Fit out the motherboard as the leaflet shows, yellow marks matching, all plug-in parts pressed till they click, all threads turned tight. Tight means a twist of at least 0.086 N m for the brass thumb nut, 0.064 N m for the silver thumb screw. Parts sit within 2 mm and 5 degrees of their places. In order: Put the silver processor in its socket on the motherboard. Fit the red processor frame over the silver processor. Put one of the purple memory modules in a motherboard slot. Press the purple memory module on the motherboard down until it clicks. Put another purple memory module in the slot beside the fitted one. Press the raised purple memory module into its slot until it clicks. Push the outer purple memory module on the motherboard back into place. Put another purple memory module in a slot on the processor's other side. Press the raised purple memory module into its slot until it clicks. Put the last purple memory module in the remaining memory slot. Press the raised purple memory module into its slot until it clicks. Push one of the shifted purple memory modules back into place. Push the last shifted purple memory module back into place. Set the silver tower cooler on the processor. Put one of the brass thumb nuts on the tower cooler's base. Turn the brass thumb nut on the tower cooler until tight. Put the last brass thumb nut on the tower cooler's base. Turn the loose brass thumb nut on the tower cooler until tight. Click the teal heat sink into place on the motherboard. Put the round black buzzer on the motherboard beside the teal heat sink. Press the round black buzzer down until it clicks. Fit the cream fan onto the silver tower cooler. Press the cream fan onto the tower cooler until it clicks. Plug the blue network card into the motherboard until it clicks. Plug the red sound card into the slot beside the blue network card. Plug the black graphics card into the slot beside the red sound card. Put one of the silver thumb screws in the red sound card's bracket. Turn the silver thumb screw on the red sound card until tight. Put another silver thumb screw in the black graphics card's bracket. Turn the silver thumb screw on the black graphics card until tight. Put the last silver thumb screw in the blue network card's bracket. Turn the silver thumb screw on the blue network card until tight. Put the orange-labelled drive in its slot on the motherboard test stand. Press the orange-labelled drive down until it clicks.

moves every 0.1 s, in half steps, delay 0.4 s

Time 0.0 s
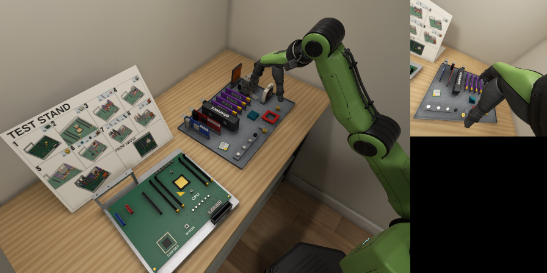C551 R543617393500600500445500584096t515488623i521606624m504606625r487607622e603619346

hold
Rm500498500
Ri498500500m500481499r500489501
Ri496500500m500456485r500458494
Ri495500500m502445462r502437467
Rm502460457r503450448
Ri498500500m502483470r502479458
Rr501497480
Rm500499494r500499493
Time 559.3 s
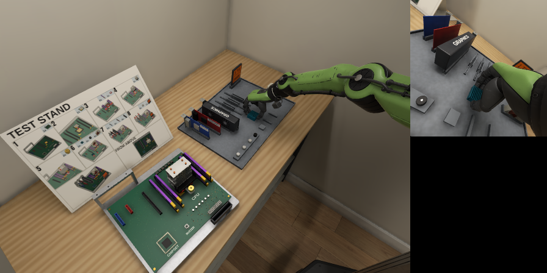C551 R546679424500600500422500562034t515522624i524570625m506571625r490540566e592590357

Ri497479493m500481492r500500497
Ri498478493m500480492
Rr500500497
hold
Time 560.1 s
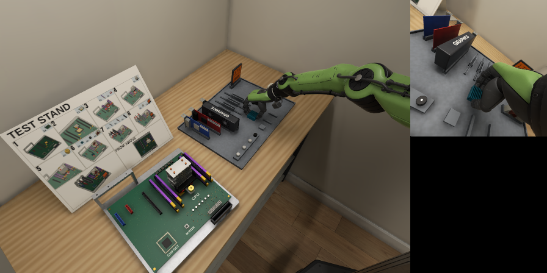C551 R546679424500600500422500562030t515524624i525569625m507569625r490540560e592590357

R500466498e500466500
R500470498e500468500
R500484498e500482500
hold
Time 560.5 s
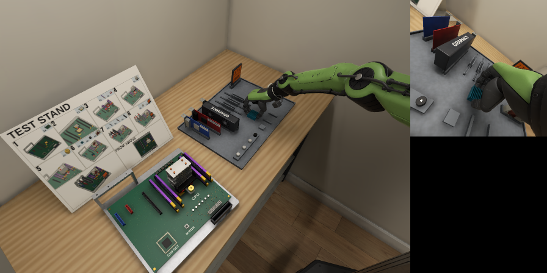C551 R546677425500600500422500562030t515524624i524569625m506569625r490541558e592589357

hold
R473486517516500501500
R448470534530500503500
R432462537536500506500
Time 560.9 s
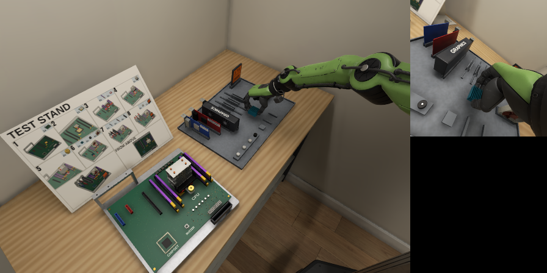C551 R546672424500600500422500562030t515524624i524569625m506569625r490542556e592583357

R428460533536500506500
R423456524536500506500
R419454516536502506500
R414452504534504506500
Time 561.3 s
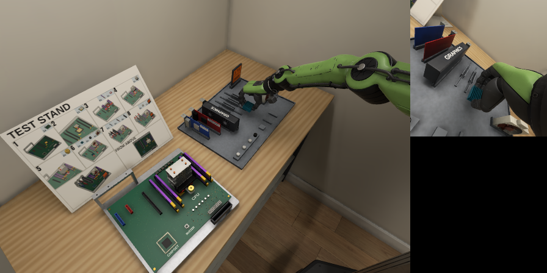C551 R539669429498599513422491562030t515524624i524569625m506569625r490542556e590583357

R410452492530504507500
R411456480526506507500
R411458468520506509500
R416462456516504509500t505540483i497479493r500501500
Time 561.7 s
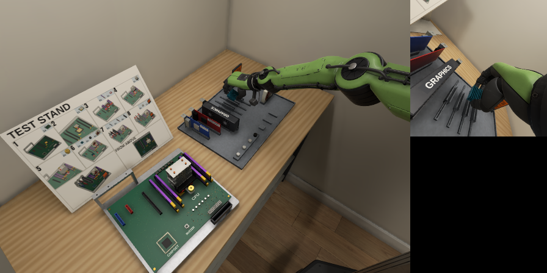C551 R523659435495592538423472558030t515524624i524569625m506569625r490542556e583582355

R418464448512504509500
R421468438508504510500
R427472430504504510500
R433474427502502508500
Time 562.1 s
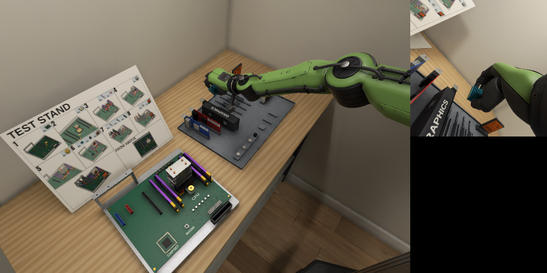C551 R504650431492584553427458555030t515524624i524569625m506569625r490542556e575581353

R440476423498502508500
R444480417496502510500
R450482413494500508500
R454484412492500508500
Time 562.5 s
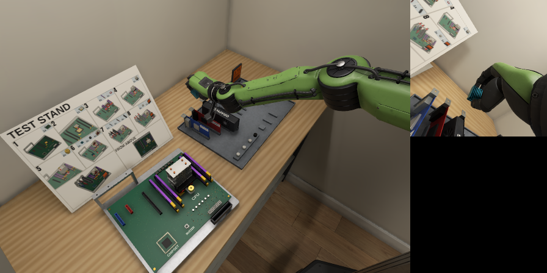C551 R487644417488581558432451555030t515524624i524569625m506569625r490543556e570581351

R458484410490500508500
R462486408490500508500
R467488404488498505500
R473492403486500505500
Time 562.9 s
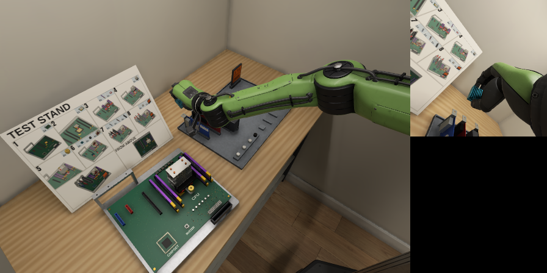C551 R476640400484581556436448557030t515524624i524569625m506569625r490543556e567582348

R477492403486500503500
R481496403486500503500
R483498401484498501500
R489500399484498501500
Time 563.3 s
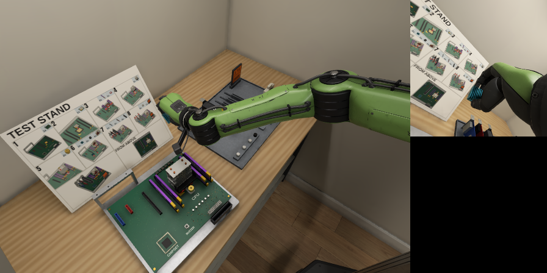C551 R468637379480585549438450561030t515524624i524569625m506569625r490543556e565585346

R493502400482500499500
R497508400482500497500
R499510400482498495500
R503514402482498493500
